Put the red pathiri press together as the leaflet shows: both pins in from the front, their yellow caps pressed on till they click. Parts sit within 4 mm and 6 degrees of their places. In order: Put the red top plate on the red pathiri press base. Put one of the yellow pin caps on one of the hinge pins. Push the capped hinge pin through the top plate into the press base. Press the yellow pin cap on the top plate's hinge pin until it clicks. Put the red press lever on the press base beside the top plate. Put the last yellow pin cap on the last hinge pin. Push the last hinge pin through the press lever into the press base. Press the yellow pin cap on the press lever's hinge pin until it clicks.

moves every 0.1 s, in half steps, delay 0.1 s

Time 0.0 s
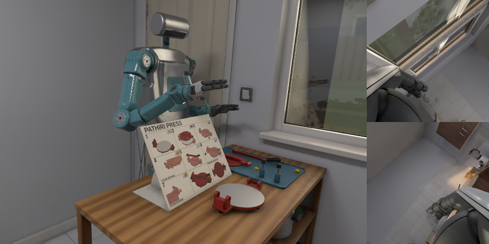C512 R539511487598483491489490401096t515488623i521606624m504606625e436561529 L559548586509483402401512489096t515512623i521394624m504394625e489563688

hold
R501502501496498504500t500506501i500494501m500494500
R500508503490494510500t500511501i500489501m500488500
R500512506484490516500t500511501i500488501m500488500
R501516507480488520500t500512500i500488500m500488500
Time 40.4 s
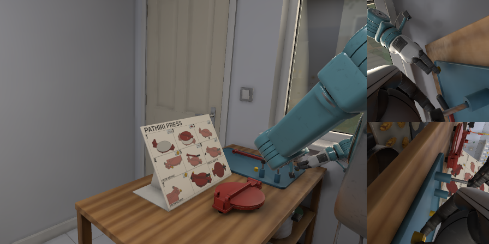C512 R641606529458558570415500448004t515534624i515561625m506544568e703522468 L608589502465553577409500459006t515468624i516439626m507456569e563543398

R481434472485504505500 L487430491501496494500m500500497
R470434455476504508500m500500497 L465440481499490484500
R462436442468506510500e521438508 L445456471499482473500m500500497
R457438437463508511500 L433466467500478467500
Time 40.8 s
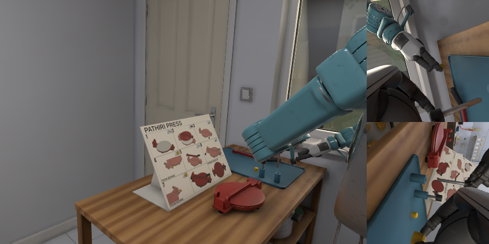C512 R638593523457564564414493450004t515534624i515561625m506544566e711510470 L605576499465556576411505455006t515469624i515439625m507456565e554540398

R456440434463508511500m500501498 L431470466500478467500
R455442436463508511500 L431472466500478469500m500499499
R455442436463508511500 L433472467500478469500
R457442437465508512500 L433474465500478469500
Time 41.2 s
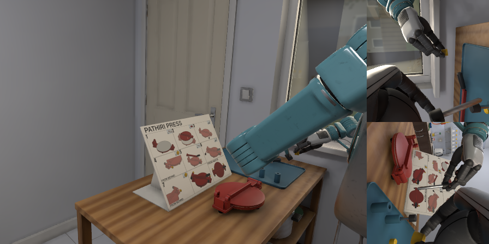C512 R628580509456575549412473461004t515534624i515561625m506545563e714500470 L590569492468564570423525442006t515469624i515439625m507456563e544544387

R457440437465508512500 L433474465500478469500
R457440437463508511500 L431472466500478467500
R455442436463508511500 L431472466500478467500
R455442436465508512500 L432474464500478469500
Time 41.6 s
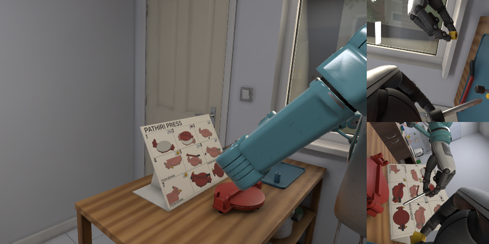C512 R619568495452582531413458476004t515534624i515561625m506545562e715492471 L576564484473571565441541431006t515469624i515439625m507455563e538547375

R457442437465508512500e507498497 L433474465500478469500
R461448439467508512500e511512496 L433472465500478469500e472496454
R464452446469506510500e513526494 L431474466500478469500
R470460455474504507500e507518497 L431474466500478469500
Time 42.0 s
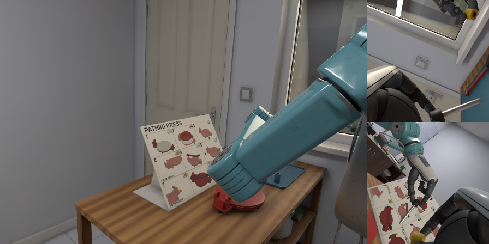C512 R610556481446583513416447493004t515534624i515561625m506545562e717491470 L562558476480577561463552423006t515469624i515439625m507455563e532547364

R478470465480504506500e493496503 L432474464498478469500
R488482479e489488504 L432472464498478469500
Re496496501 L433474467500478469500
R498500500 L445478471501482474500
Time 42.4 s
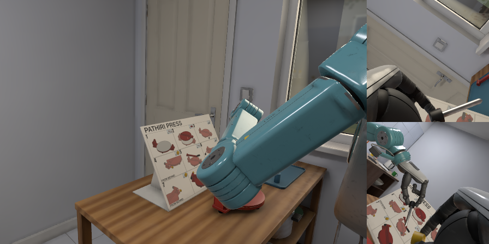C512 R605549473443582503418443503004t515534624i515561625m506545562e716492470 L548553469489581558489557419006t515469624i515439625m507455563e527545355

L457484478500486480500
L476490487
L491498496
Rt502514496 L500500500500498500500
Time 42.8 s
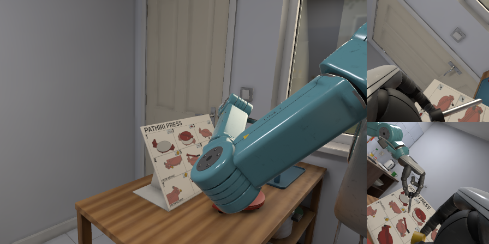C512 R605549473443582503418443503004t515534624i515561625m506545562e716492470 L539549464495582557506557418006t515469624i515439625m507455563e524543349

hold
hold
hold
B500497504
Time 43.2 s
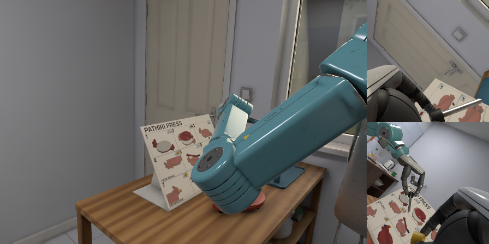C512 R605549473443582503418443503004t515534624i515560625m506545562e716492470 L539549464495582557507557418006t515469624i515439625m507455563e525544349

B500492512
B500486522
B501480530
B501475538
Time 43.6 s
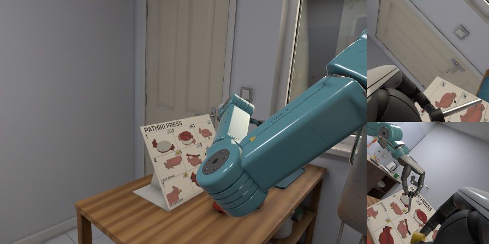C512 R604549473443582501418443500004t515534624i515560625m506545562e715492474 L538549462493582557510557419006t515469624i515439625m507455563e528544346

L500500502 B501470545
B501465553
B502461559
B503458565
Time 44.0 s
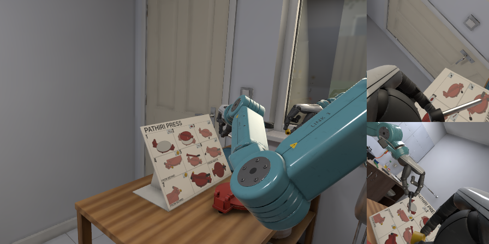C512 R600549474443582493419443489004t515534624i515560625m506545562e711492490 L537549454485582556520557421006t515469624i515439625m507455563e543544338

B503454570
B503451574
B504449577
Lt502487496 B504448579
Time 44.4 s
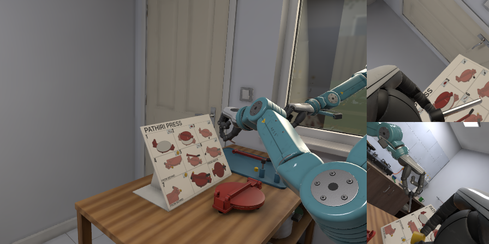C512 R595549475446582481423443472004t515534624i515560625m506545562e700492514 L537549442474582551537557427006t515469624i515439625m507455563e567544330

B504447581
B504447581
B504447580
B504448579
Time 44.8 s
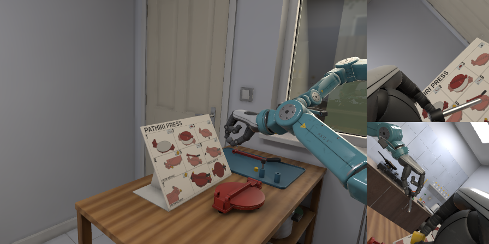C512 R589549475452582468432443454004t515534624i515560625m506545562e681492538 L541549428462582543553557438006t515469624i516440625m507455563e597544327

B504450577
B504452573
B503455568
B502459563
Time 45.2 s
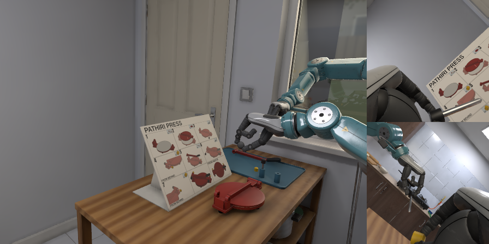C512 R584549473460582459443443441004t515534624i515560625m506545562e657492556 L546549418454582535565557450006t515469624i516440625m507455563e625544332

B502463558
B502466551
B501471544
B500476536
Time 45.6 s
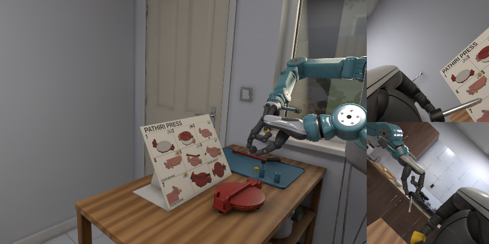C512 R579549471469582452456443431004t515534624i515560625m506545562e637492566 L553549409448582524574557465006t515469624i516440625m507455563e646544339

B500482528
B500488519
B500493510
hold
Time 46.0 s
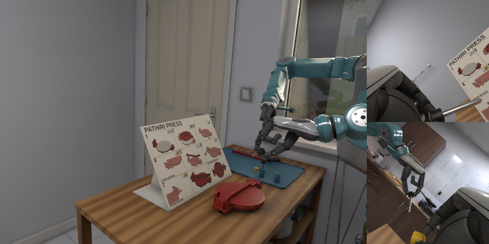C512 R577549469474582449462443427004t515534624i515560625m506545562e627492569 L557549406446582520577557472006t515469624i516440625m507455563e656544344

hold
hold
hold
hold
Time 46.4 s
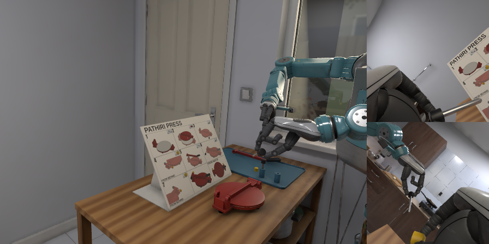C512 R577549469474582449463443427004t515534624i515560625m506545562e626492570 L557549405446582519577557472006t515469624i516440625m507455563e656544345

R489510515510502498500 L508490517502496493500
R479518532520504497500 L516480531507494486500
R468528545525504494500 L524472546510492481500
R461538551526506489500 L528468555513490476500
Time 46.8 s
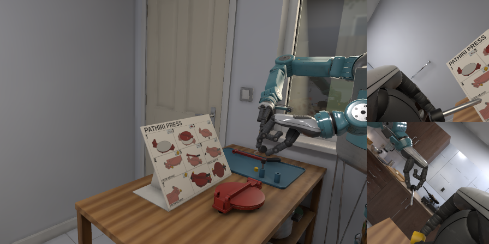C512 R575551473474586455461448424004t515534624i515560625m506545562e625489569 L559547409449584520580554475006t515469624i516440625m507455563e654545347

R454552557524506482500 L532464562514486472500
R451564559521506474500e492538494 L535466566513484470500
R457578558513506468500e494560493 L535470568513484470500
R468582547504506466500e493572487 L535476568513482470500
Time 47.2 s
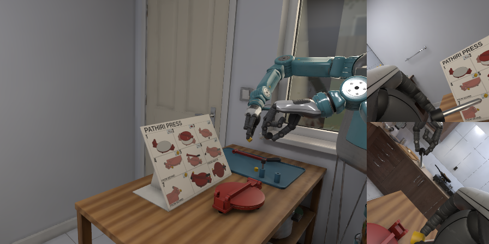C512 R567560483482594470454465418004t515534624i515560625m506545562e624491568 L565541419462589524590542486006t515469624i516440625m507455563e644547358

R481590540497506464500e493582481 L537486565511480470500
R489588530491504465500 L537492565510478473500
R497588523486504466500 L538502565508476473500e463486567
R502588516482504467500 L538512565508474475500e463478550
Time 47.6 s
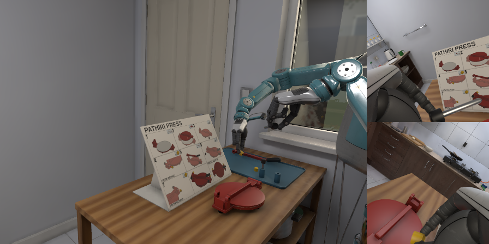C512 R562580493509595470444480420004t515534624i515560625m506545562e622508563 L575537436479593529598520505006t515469624i516440625m507455563e634547375

R502588510480506470500 L539524560507472478500e467478543
R503586505479506472500 L539534560505470480500e476484543
R505574503482506476500 L541550560503468485500e478482536
R504558501485504481500 L543564557502466491500e465460515
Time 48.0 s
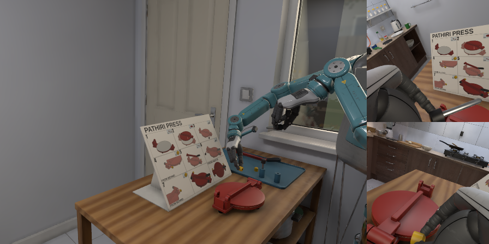C512 R564598495529585456437482424004t515534624i515560625m506545562e620525551 L583542449489594531597503526006t515469624i516440625m507455563e627543385

R502532501 L540580546501466498500e467460508
R500512500 L533590535502466501500e481478517
L534598531504470507500e507512527
L531600525503474514500e528536530
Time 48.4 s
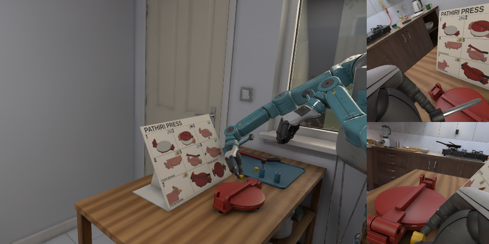C512 R565606494535579450434482427004t515534624i515560625m506545562e619533539 L591558459484595528587501549006t515469624i516440625m507455563e622537390

L527604518504476516500e541548525
L521604509504478517500e546548520
L517604504507482519500e546544513
L517602502507484521500
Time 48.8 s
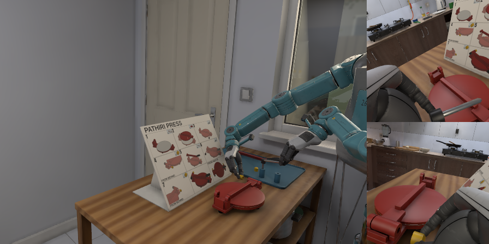C512 R565606495535579450434483427004t515534624i515560625m506545562e619533540 L596580463468591526576509564007t515469624i516440625m507455563e629546395

L514592499507488519500e556544511
L512578497506490515500e562544510
L510562498505492511500e558538511
L506546499502494510500e548528511
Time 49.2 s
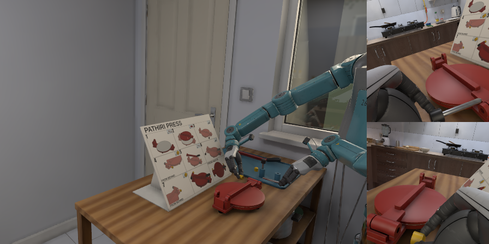C512 R564606495535579450434483427004t515534624i515560625m506545562e619533539 L598598463455585526569515571007t515469624i516440625m507455563e641555398

L504526499501496506500
hold
hold
hold
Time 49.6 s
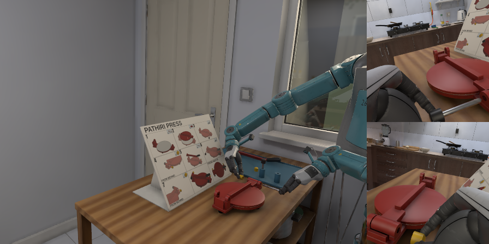C512 R564606495535579450434483427004t515534624i515560625m506545562e619533540 L599606463449582525565517574007t515469624i516440625m507455563e647558399

L498502499
Le512506499
L496502501
L497500505e511506503
L494498508500500502500e508504506
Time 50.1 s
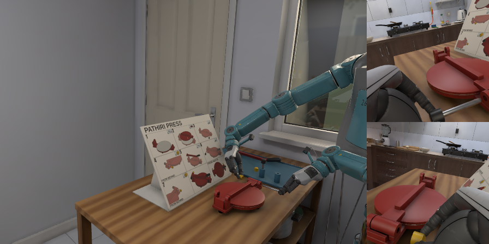C512 R564606495535579450434483427004t515534624i515560625m506545562e619533539 L599606463449582525565517574007t515469624i516440625m507455563e649559399

L493500506
L495500503
L495500503
L495500505
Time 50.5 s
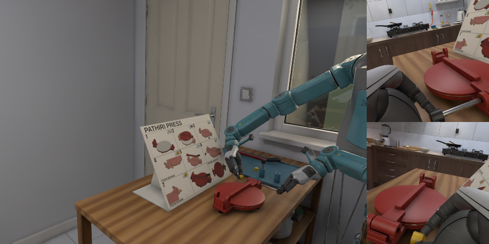C512 R565606495535579450434483427004t515534624i515560625m506545562e619533540 L598606464449582525565518574007t515469624i516440625m507455563e650560401

L495500505
hold
hold
hold
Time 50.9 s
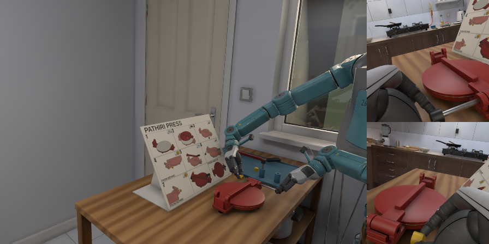C512 R565606495535579450434483427004t515534624i515560625m506545562e619533540 L597606465449582525565518574007t515469624i516440625m507455563e649559402

Le491496498
Le481490498
Le473486500
L497500503
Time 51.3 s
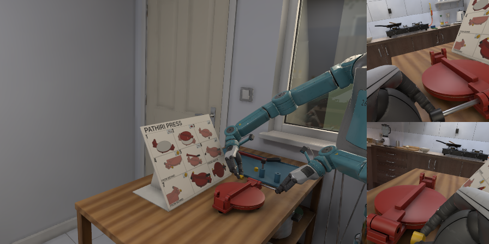C512 R565606495535579450434483427004t515534624i515560625m506545562e619533540 L597606465448582526565518574007t515469624i516440625m507455563e648558402

R500500500500502500500 L493500506
L490500511
R502500500 L486498512
R501500498500502500500t503514496 L483498514e487490515
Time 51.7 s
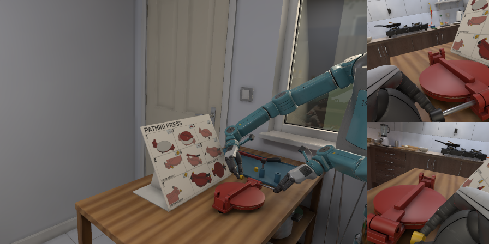C512 R564606495534579450433483427004t515534624i515560625m506545562e619533541 L595606467449582525565518574007t515469624i516440625m507455563e645557403

R501500498 L481500517e488488519
R502500500500502500500 L480500517
L480498517
R502498500500502500500 L481500517
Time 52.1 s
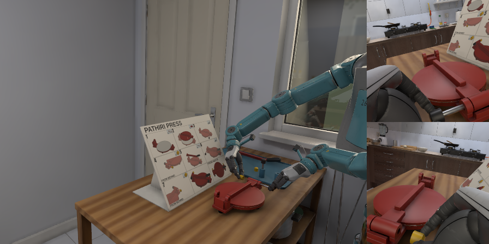C512 R565606494534579449432483428004t517534625i515560625m506545562e620532542 L591606470448582525565518574007t515469624i516440625m507455563e643555407

L483500516
R500500498500502502500 L483500514
L485500516
R502500500500502500500 L487500514
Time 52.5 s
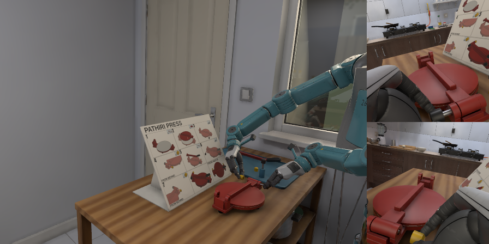C512 R565606494533580449432483429004t517534625i515560625m506545562e620532544 L588606473449582525565518574007t515469624i516440625m507455563e643553411

Rt500514496 L488500511e489488513
R502500500500502500500 L491500506
hold
hold
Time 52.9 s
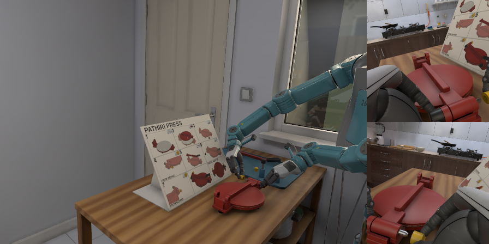C512 R565606494532580449431483430004t516534625i515560625m506545562e621532545 L585606475449582525565518574007t515469624i516440625m507455563e641552414

L500498500
hold
R500498498500498502500
R503496495503496503500
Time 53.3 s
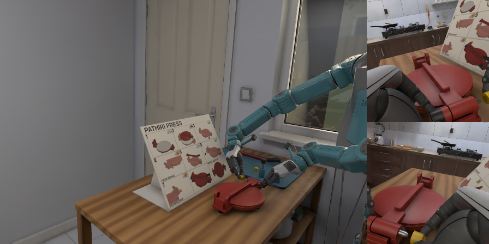C512 R565606494532580449431483430004t516534625i515560625m506545562e621532545 L585606475449582525565518574007t515469624i516440625m507455563e641551414

R504496493503496503500
R507498494502498501500
R505500495
R505500495
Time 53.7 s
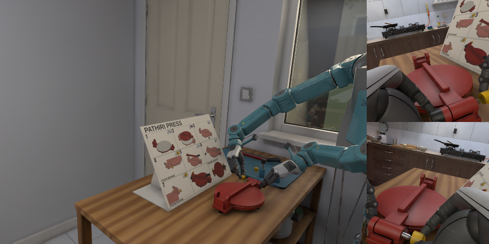C512 R566605493532581451433483428004t516534625i515560625m506545562e621531547 L585606475449582525565518574007t515469624i516440625m507455563e641551414

R505500495
R507500494
R509500494
R509500494
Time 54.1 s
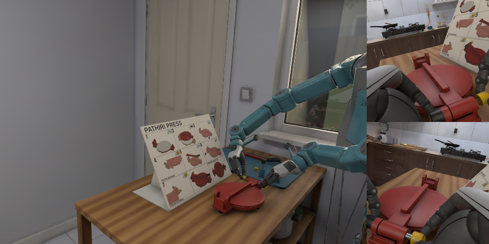C512 R567605492532581451433483428004t516534625i515560625m506545562e622530548 L585606475449582525565518574007t515469624i516440625m507455563e641551414

R507500494
hold
hold
R500500500
hold
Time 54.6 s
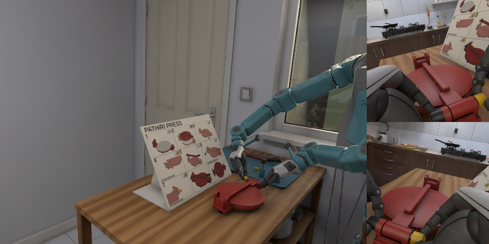C512 R568605491532581451433483428004t516534625i515560625m506545562e623530549 L585606475449582525565518574007t515469624i516440625m507455563e641551414

Rt500507498i501493498 Lt500493498i501507498
Rt499500500i500499500 Lt500499500i500501500
Rt500499500i500501500 Lt500501500i500499500
Rt500499500i500502500 Lt500501500i500498500
Rt501498500i500502500 Lt500502500i500498500
